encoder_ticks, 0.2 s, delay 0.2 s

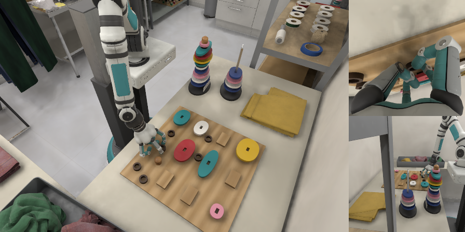R joints 54 33 135 77 23 -151, 354 -243 14, 37 15 -92, 85 34 40, 51, tips 0 28 100, 26 -8 108, 22 27 147, -24 30 149, -26 -8 108. Torso joints 690. Base. Camera 719 -626 842, -37 54 -76, 83 56 0
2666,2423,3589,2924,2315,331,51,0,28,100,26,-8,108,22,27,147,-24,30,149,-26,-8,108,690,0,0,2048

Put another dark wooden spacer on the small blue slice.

2661,2366,3604,2829,2320,439,34,0,28,100,25,-8,109,16,25,146,-17,25,147,-25,-8,109,690,0,0,2048
